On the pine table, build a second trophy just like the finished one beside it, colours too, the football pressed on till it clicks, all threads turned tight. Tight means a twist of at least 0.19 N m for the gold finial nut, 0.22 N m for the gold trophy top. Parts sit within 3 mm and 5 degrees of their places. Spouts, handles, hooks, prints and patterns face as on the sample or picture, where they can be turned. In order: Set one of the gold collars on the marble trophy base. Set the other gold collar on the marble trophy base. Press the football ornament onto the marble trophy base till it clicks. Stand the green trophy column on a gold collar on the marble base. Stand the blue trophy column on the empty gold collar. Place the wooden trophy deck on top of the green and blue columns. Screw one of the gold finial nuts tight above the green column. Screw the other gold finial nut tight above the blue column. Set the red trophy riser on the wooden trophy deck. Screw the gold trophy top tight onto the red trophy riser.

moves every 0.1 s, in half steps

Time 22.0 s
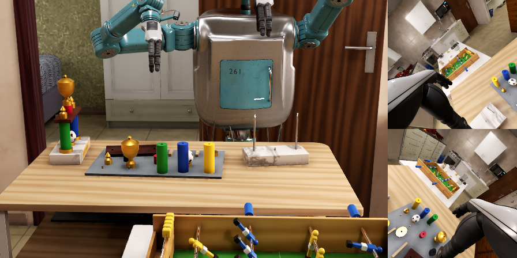C516 R470573700500600500502500400096t515488623i521606624m504606625e422564764 L554547699500600500497500600096t515512623i521394624m504394625e623518738

hold
B499496498
B498487493
B496474486
B494461479
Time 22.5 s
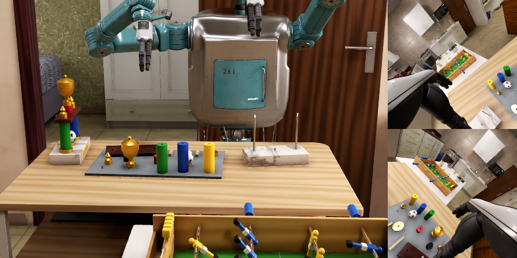C516 R460573703500600500499500400096t515488623i521606624m504606625e415564767 L543547700500600500501500600096t515512623i521394624m504394625e615518738

B491451474
B490444470
B489440468
B489440468
B490442469
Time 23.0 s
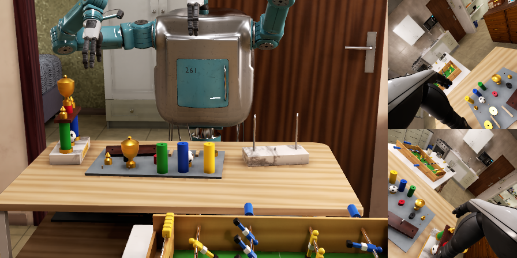C516 R414573721500600500487500401096t515488623i521606624m504606625e380564789 L497547708500600500512500599096t515512623i521394624m504394625e575518737

B491447472
B492456476
B494466482
B496478488
B499491495
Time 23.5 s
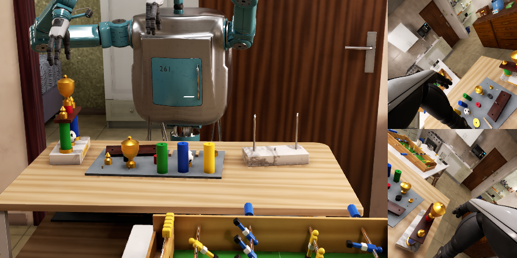C516 R388573735500600500480500402096t515488623i521606624m504606625e356564807 L469547716500600500519500598096t515512623i521394624m504394625e546518739

hold
hold
hold
hold
hold
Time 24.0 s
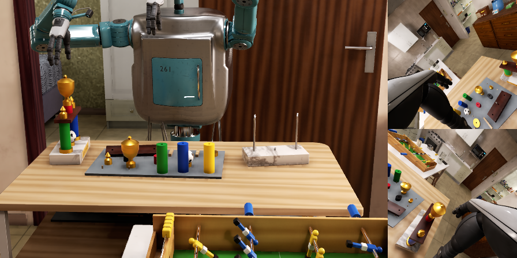C516 R389573734500600500480500402096t515488623i521606624m504606625e356564807 L470547715500600500519500598096t515512623i521394624m504394625e546518738

hold
hold
Li499500500m500505500
Li497500500m500529496
Li496500500m501553477
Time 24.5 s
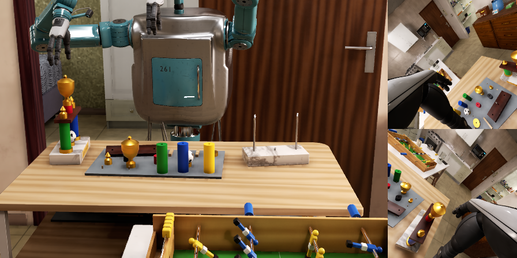C516 R389573734500600500480500402096t515488623i521606624m504606625e355564807 L470547715500600500519500598093t515512623i519394624m504413624e546518738

Li495500500m502552460
Lm501531456
Lm501511471
hold
hold
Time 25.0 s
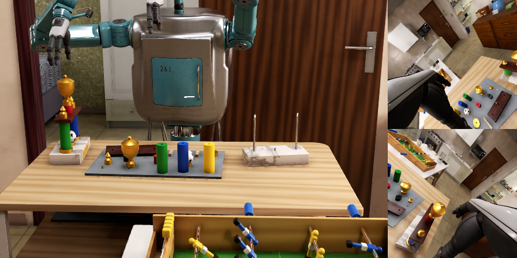C516 R389573734500600500480500402096t515488623i521606624m504606625e355564807 L470547715500600500519500598072t515512623i515395624m506457575e546518738

hold
hold
L508492498t500495502i500511502
L517488494t500489502i500517502
L540508488500500502500t500488501i500515501
L563538481501502504500t500489500i500511500
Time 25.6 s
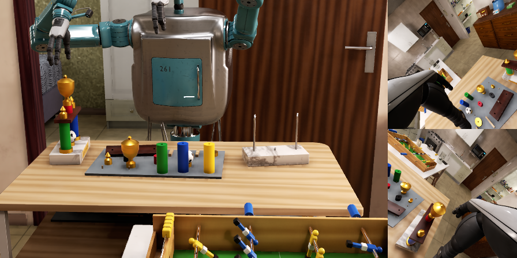C516 R388573734500600500480500402096t515488623i521606624m504606625e355564807 L476547713499600500520500598054t515502625i515411626m506457574e550519738

L579566476502504510500i500504500
L581584475503506514500i500503500
L577594476505508515500t500497498e611574495
L573600477505508515500t499500500i500504500
L567604480505508515500t500486500i501517498m500500498
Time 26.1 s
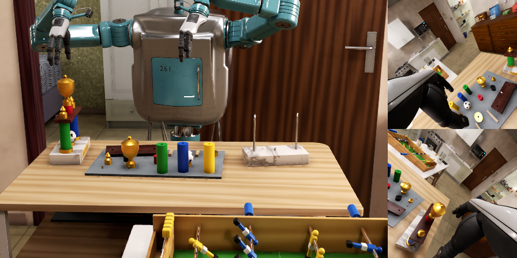C516 R389573734500600500480500402096t515488623i521606624m504606625e355564807 L495571707486599503526500597043t515495625i515417626m506457574e577537736

L561608481505508515500t500496500i500499500m501500500
L558610482505508515500t501488499i501507499m500500499
L554612485505508515500t500503500i499491501m500500501e574568542
L548614486506508517500t500503500
L542614487506508517500i499493500
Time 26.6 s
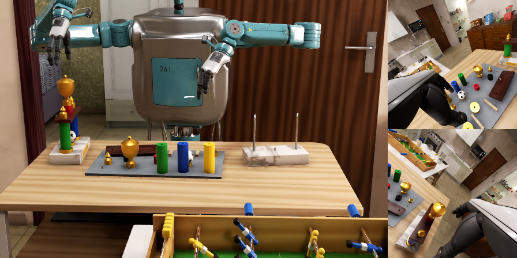C516 R389573734500600500480500402096t515488623i521606624m504606625e355564807 L509600703473596510533500594038t515489625i515417626m506457574e599557745

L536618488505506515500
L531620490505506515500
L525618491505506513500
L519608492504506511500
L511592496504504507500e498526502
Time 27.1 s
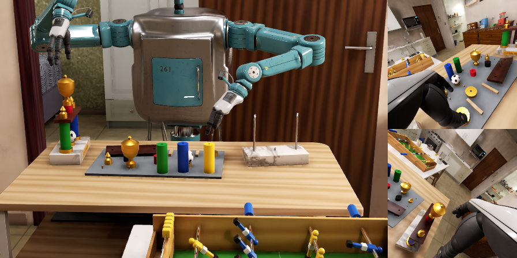C516 R389573734500600500480500402096t515488623i521606624m504606625e355564807 L515630701462591516538500592039t515490625i515416625m506457574e605570752

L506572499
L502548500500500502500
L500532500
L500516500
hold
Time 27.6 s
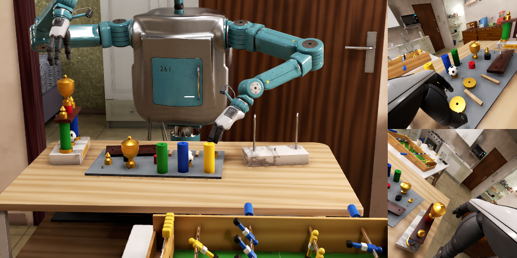C516 R389573734500600500480500402096t515488623i521606624m504606625e355564807 L516640701461591517539500592039t515490625i515416625m506457574e604574752

hold
hold
hold
L498490492500506500500
L496484482500512500500
L492500469500524500500
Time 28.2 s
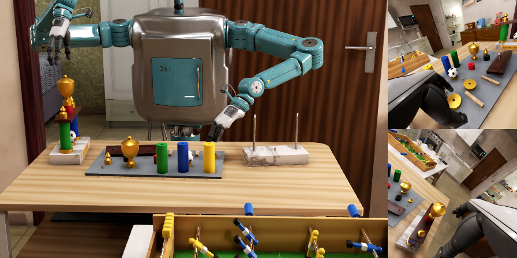C516 R389573734500600500480500402096t515488623i521606624m504606625e355564807 L516638700462591518542500591039t515490625i515416625m506457574e603573750

L490522459500532500500
L491536467498524500500
L497538484498512500500
L502532498
L500520500
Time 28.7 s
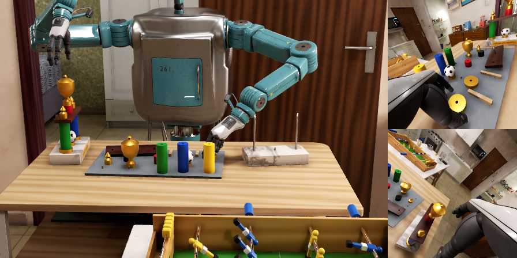C516 R389573734500600500480500402096t515488623i521606624m504606625e355564807 L514646694465591524557500582039t515490625i515416625m506457574e597576745

L500510500500500500500
L500504500
hold
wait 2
Lt499496500i500503500
Lt499494500i500505500
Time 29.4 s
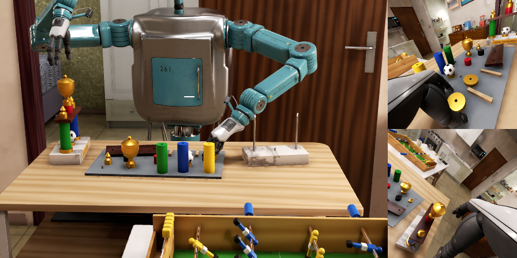C516 R389573734500600500480500402096t515488623i521606624m504606625e355564807 L514647694465591524557500582038t516490625i515417625m506457574e597577745

Li500505500
Li500505500
Lt499496500i500505500
Li500505500
Lt499496500i500505500
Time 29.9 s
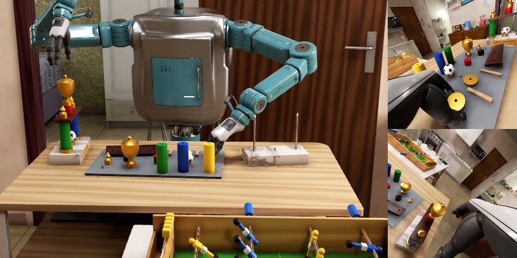C516 R389573734500600500480500402096t515488623i521606624m504606625e355564807 L514647694465591524557500582030t515485625i515425625m506457574e597577745

Lt499495500i500505500
Lt500495500i500505500
Lt500495500i500505500
Lt499495500i500505500
Lt500495499i501503499
Lt500488498i501510498m500500498
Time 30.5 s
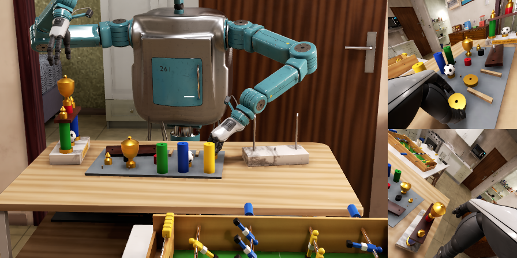C516 R389573734500600500480500402096t515488623i521606624m504606625e355564807 L514647694465591524557500582024t516483625i515430626m506457574e597577745

Lt500482496i502516496m500500497
L500500500i502516496m500500497
L500490500t500481496i502517495m500500497
L500474500t500488498i501512497m500500497
L502448500t501493499i501507498m500500497e511472504
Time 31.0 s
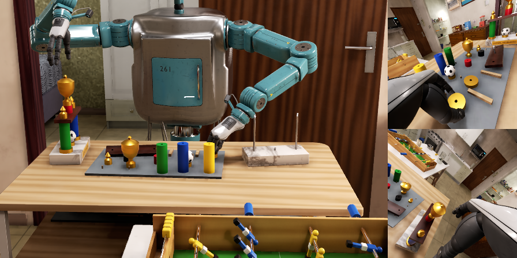C516 R389573734500600500480500402096t515488623i521606624m504606625e355564807 L514645694465591524557500582022t515481624i515431625m506457570e597576745

L508424500m500500497e518462509
L522402499m500500497e529458521
L540388498m500500497e537460533
L561388498t501491499i501509499m500500497e539464539
L577396498500502500500t501489498i501511498e543470548
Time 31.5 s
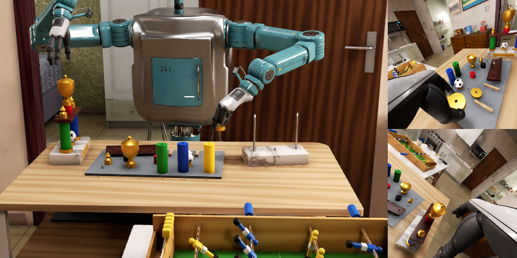C516 R389573734500600500480500402096t515488623i521606624m504606625e355564807 L523620694465591523557500582023t515481624i515430625m506456565e605566752

L592408499t501487498i501513497m500499498e539476549
L604420499502502500500t501486497i501514496
L614436499502502500500t501484497i502516496m500499499
L620448498t502482496i503517495
L626462496
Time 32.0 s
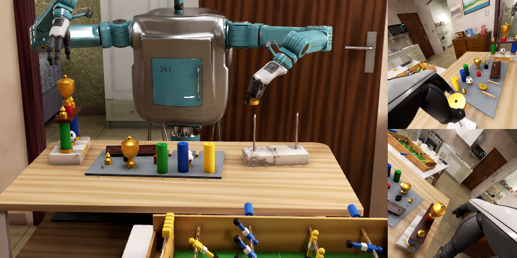C516 R389573734500600500480500402096t515488623i521606624m504606625e355564807 L550600694465591524558500582023t516481624i515431625m506455563e614562765

L628476496500502500500
L626498496t501482496
L618518498
L590538500
L557550500
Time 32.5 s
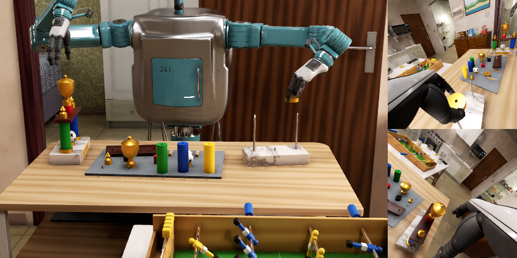C516 R389573734500600500480500402096t515488623i521606624m504606625e355564807 L581600693465591524558501581023t516481624i516431625m506455563e617562771

L528546498
L510534498t501485497i501514496
Lt501491498i501509498
L498506500t501493499i501507499
hold
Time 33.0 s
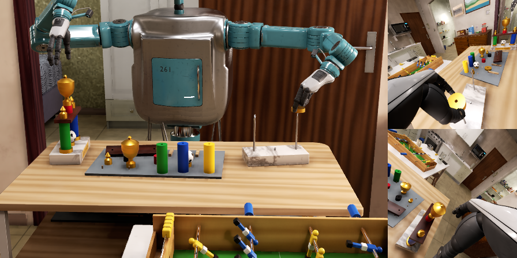C516 R389573734500600500480500402096t515488623i521606624m504606625e355564807 L584608693466591524558500581024t516481624i515430625m506455563e617563771

L500500500t500492499
hold
hold
hold
L500502498
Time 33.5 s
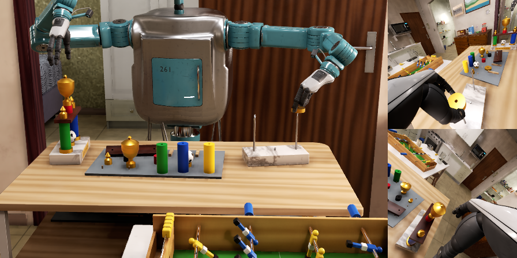C516 R389573734500600500480500402096t515488623i521606624m504606625e355564807 L584608693466591524558500581024t516481624i516430625m506455563e617563771

L498506498
L498510498
L498510500
L500510500
L500510500
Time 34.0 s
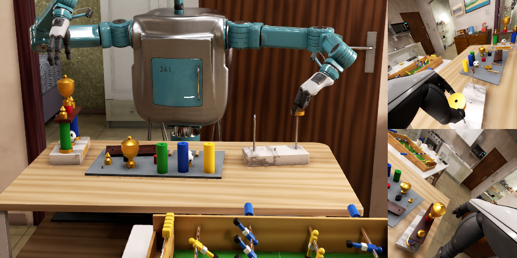C516 R389573734500600500480500402096t515488623i521606624m504606625e355564807 L584610693466591524558500581024t516481624i516430625m506455563e617564770

L500512500
L500512500
L500510500
L500510500
hold
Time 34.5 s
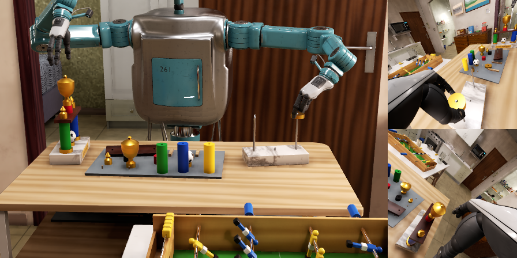C516 R389573734500600500480500402096t515488623i521606624m504606625e355564807 L584613693466591524558500581024t516481624i516430625m506455563e617564770

hold
hold
L500512500
L500528500
L500552500
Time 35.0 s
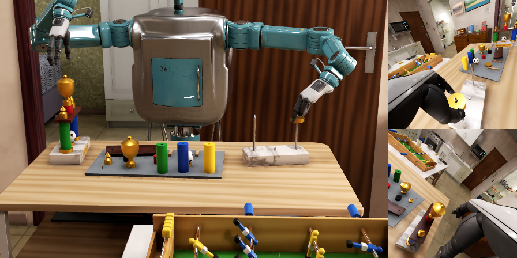C516 R389573734500600500480500402096t515488623i521606624m504606625e355564807 L584617693466591524558500581024t516481624i516430625m506455563e616565770

L500570500t501492499e495506487
L500578500
L502572500
L500564502i500508498
L500552502t501492499
